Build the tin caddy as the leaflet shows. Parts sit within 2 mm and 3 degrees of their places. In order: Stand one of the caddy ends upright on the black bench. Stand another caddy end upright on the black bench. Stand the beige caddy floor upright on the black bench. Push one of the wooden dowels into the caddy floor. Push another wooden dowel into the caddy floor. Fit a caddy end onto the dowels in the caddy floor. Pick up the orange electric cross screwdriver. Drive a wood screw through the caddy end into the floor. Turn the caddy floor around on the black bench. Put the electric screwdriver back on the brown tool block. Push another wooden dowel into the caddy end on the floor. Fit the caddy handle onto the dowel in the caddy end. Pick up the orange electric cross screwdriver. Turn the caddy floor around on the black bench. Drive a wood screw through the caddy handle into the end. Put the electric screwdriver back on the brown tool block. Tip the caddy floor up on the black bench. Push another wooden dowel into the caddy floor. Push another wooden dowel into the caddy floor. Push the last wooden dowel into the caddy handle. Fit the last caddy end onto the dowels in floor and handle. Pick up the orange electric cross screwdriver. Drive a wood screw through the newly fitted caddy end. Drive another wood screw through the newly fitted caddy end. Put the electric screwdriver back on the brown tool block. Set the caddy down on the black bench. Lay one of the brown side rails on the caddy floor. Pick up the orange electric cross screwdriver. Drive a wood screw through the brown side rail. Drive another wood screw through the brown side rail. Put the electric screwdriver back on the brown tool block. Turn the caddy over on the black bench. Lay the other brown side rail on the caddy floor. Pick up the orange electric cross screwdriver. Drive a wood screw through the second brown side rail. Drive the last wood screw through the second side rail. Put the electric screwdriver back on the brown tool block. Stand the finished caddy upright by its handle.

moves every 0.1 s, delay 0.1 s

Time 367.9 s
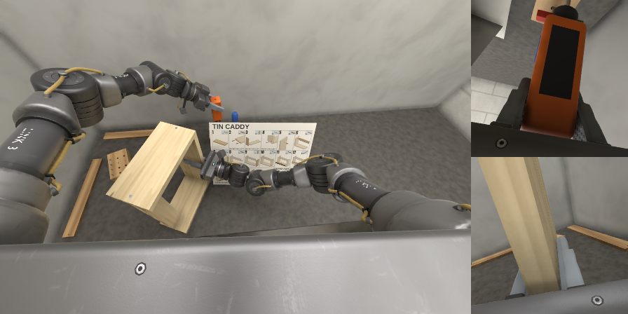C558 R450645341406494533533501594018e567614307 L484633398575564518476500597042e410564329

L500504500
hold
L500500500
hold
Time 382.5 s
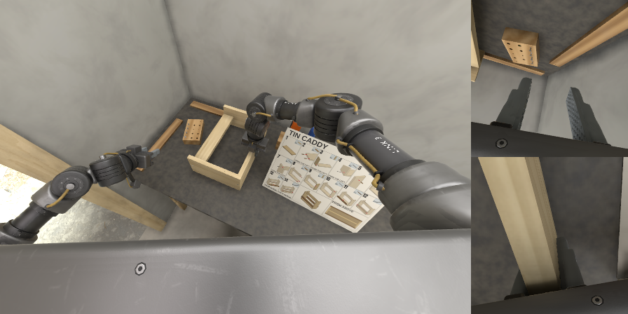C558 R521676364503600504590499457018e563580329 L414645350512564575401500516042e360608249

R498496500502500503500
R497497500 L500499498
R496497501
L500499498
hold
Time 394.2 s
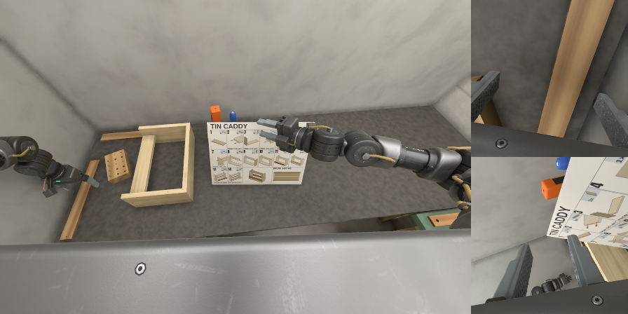C558 R520613351427534560527594478042e633586291 L331679326500600500400500491110e351574280

hold
hold
hold
hold
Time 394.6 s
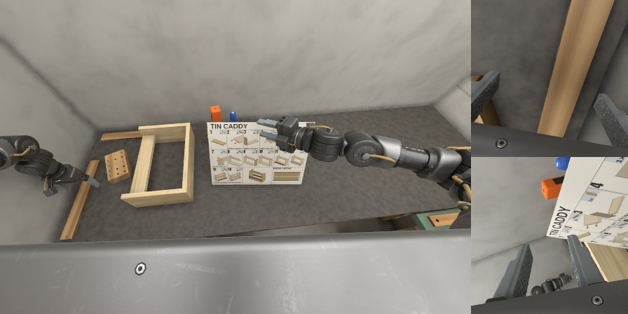C558 R520613351427534560527594478042e633586291 L331679326500600500400500491110e351574280

hold
L500500501
hold
hold
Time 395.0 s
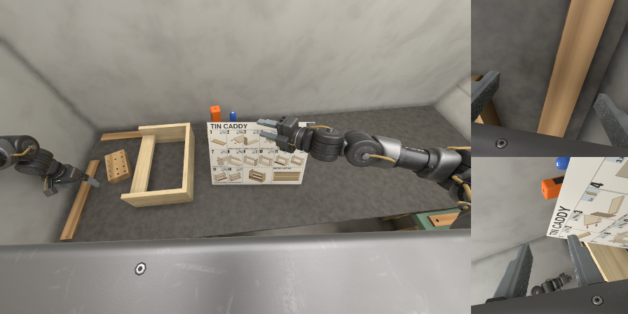C558 R520613351427534560527594478042e633586291 L331679326500600500400500491110e351574280

hold
L500507500
L500515500
L500522500
L500523500
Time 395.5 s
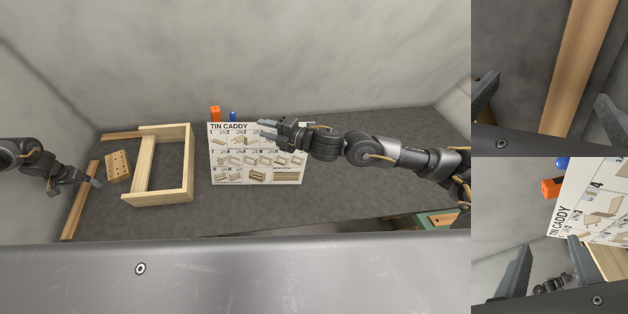C558 R520613351427534560527594478042e633586291 L331684326500600500400500491110e354577282

L500519500
L500513500501500500500
L500507500
hold
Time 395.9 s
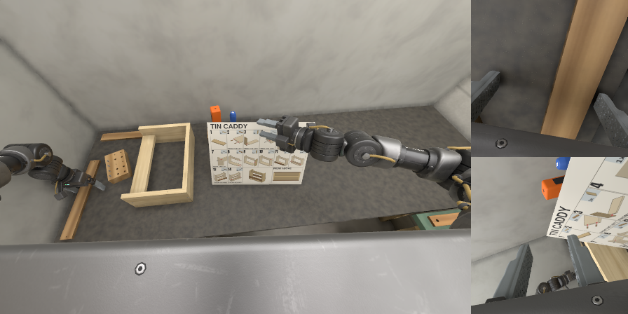C558 R520613351427534560527594478042e633586291 L331690326500600500400500491110e357582284

L500500500
hold
L500500500500500500460
L500500500500500500460
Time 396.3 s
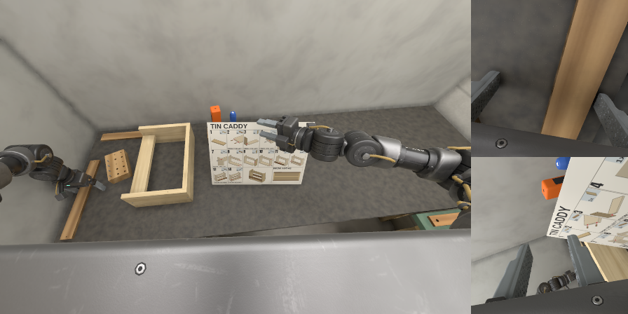C558 R520613351427534560527594478042e633586291 L331690326500600500400500491110e357582284

L500500500500500500460
L500499500500500500460
L500500500500500500460
L500500500500500500460
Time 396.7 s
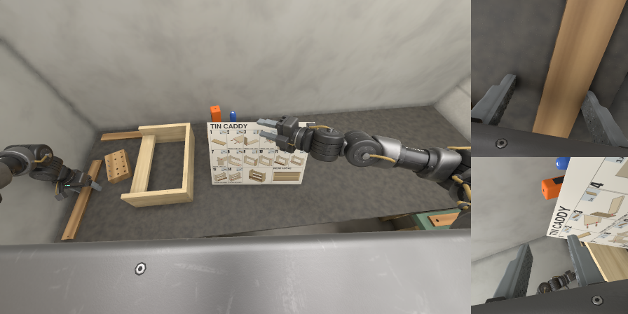C558 R520613351427534560527594478042e633586291 L331690326500600500400500491054e357582284

L500500500500500500460
L500500500500500500460
L500500500500500500490
L500500500500500500490
L500500500500500500490
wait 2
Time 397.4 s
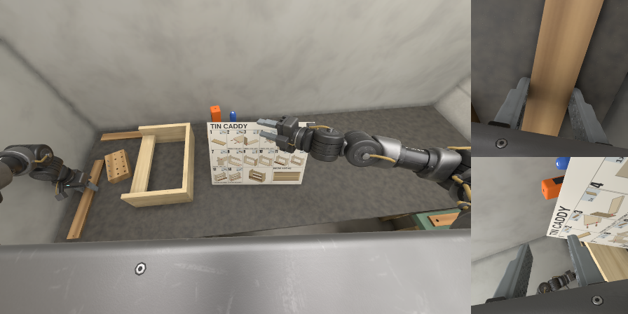C558 R520613351427534560527594478042e633586291 L331690326500600500400500491044e357582284

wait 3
Le499496502
hold
Le499491505
hold
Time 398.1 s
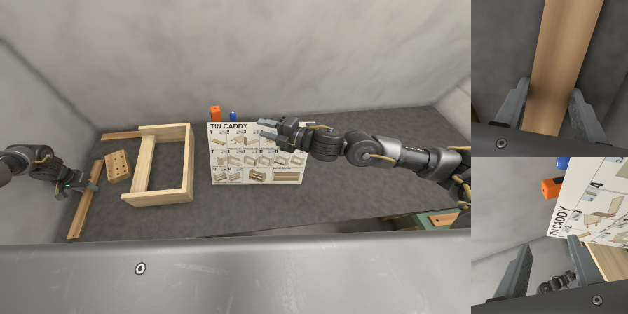C558 R520613351427534560527594478042e632586291 L331690326500600500400500491044e356580285

Le499490506
hold
Le500492505
hold
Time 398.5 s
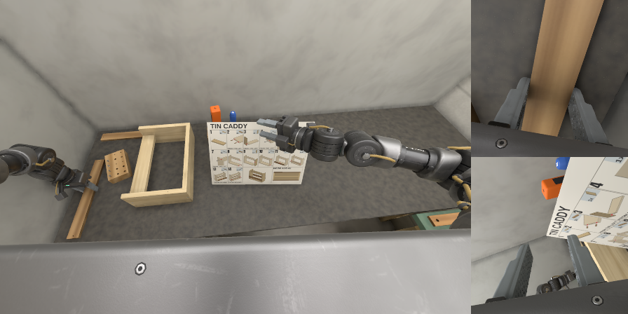C558 R520613351427534560527594478042e633586291 L331690326500600501400500491044e356577287

hold
hold
hold
Re499508496
Re497517491
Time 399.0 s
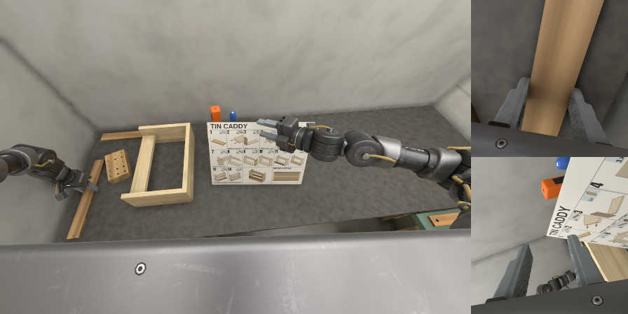C558 R520613351427534560527594478042e632587291 L331690326500600501400500491044e356576287

Re495523488
Re494524487
Re492525487
Re491525487
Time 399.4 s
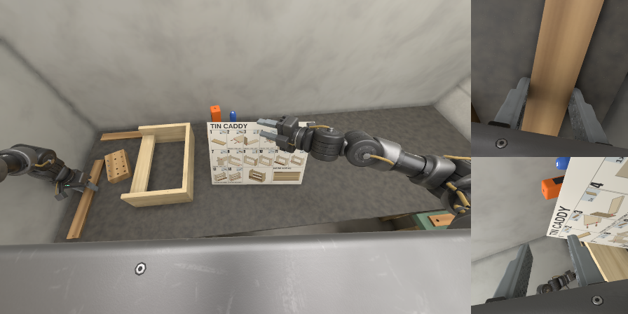C558 R520613351427534559527594478042e630596286 L331690326500600501400500491044e356576287

Re489526487
Re487526487
Re485526487
Re484524488
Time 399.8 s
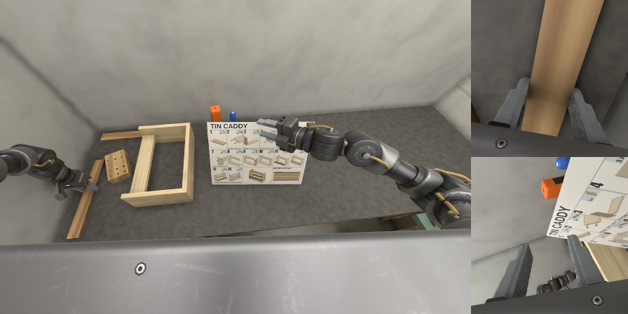C558 R520613351427534559527594478042e625606280 L331690326500600501400500491044e356576287

hold
hold
hold
L504494501
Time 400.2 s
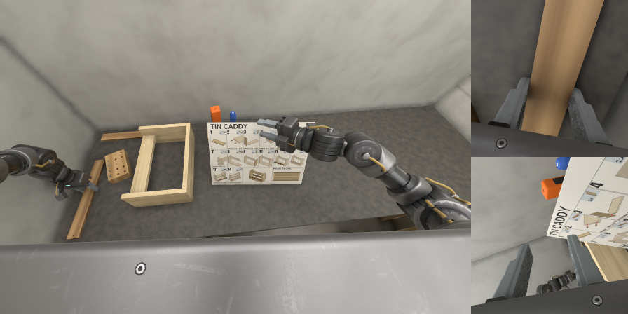C558 R520613351427534559527594478042e623610279 L331690326500600501400500491044e356577287

L507487503
L505475515
L501465527
L499458539
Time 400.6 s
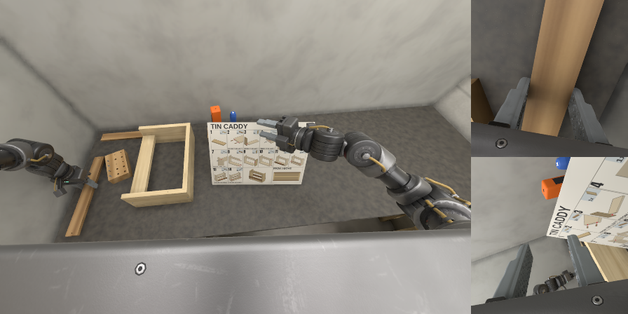C558 R520613351427534560527594478042e623610279 L333681332500600501400500491044e356571289

L500455544
L510453543
L522452537
L536453527e500466508
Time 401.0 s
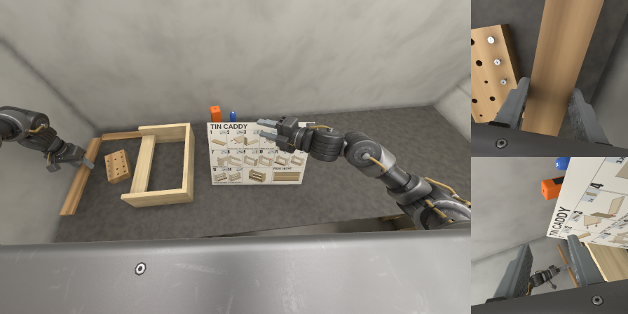C558 R520613351427534559527594478042e623610278 L336663347500600500400500491044e361562298

L547457517e495464501
L553462508
L557464505500500499500
L559466503500501496500
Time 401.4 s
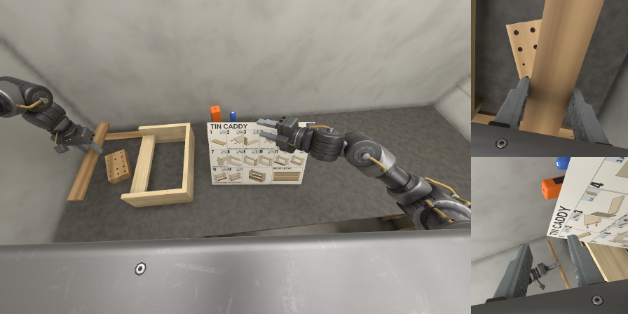C558 R520613351427534559527594478042e623610279 L357647353500600501400500491044e358550297

L562467503500501492500
L564467502500501486500
L565466502501501480500e497489495
L565465502501501477500
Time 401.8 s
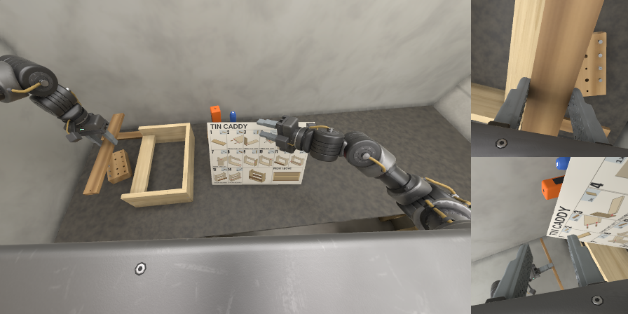C558 R520613351427534559527594478042e623610279 L381634353516599502402516492044e357545296

L566465502501501476500
L566464503501501476500
L566464503501501475500
L565464502501501476500e496504498
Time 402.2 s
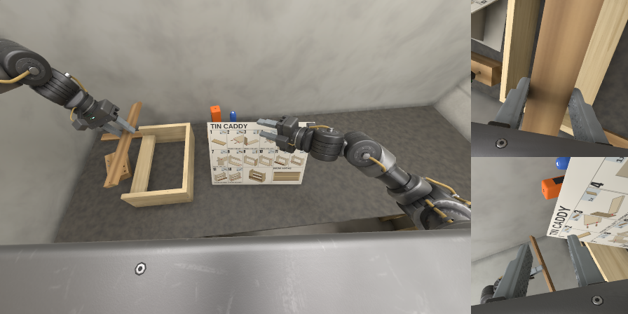C558 R520613351427534559527594478042e623610279 L410618354549587502413549494044e356544294

L566463502502501476500e498506498
L565462502502501476500e498509500
R499500499500500500528 L565462502502501475500e500514501
R491500495501499502500 L564461503501501475500e503515504
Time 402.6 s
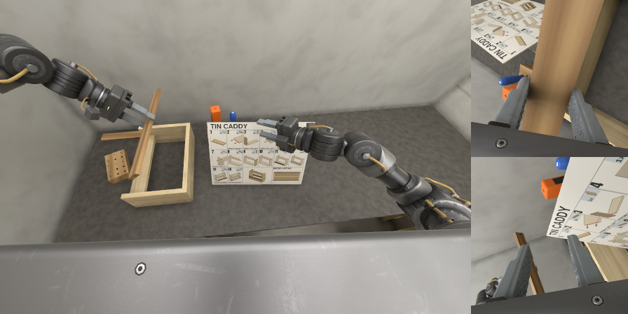C558 R520613351427534560527594478042e623610279 L433605354571571503429571496044e356547295

R480500488503497503500 L564461503501501475500e505517507
R466499478505496506500 L563462502502500476500
R454496470508495508500 L563464500502500475500
R449494465509497509500 L561477495502501475500
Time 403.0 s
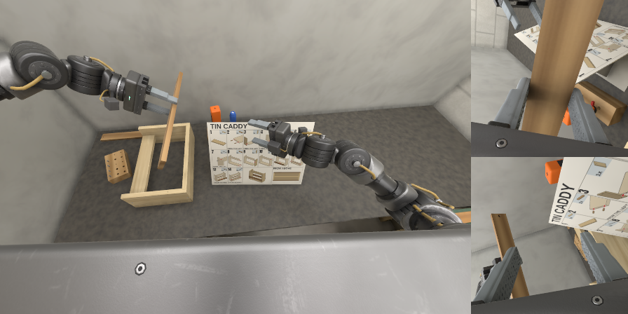C558 R508613343422525557521597486070e614619275 L458590354589545503455589497044e359555298

R450490464509499510500 L556492490502501475500
R452484464508502511500 L539517483501501475500
R457480466507505512500 L520535479501500475500e505557485
R466480472505507510500 L504540480501500479500e502548481
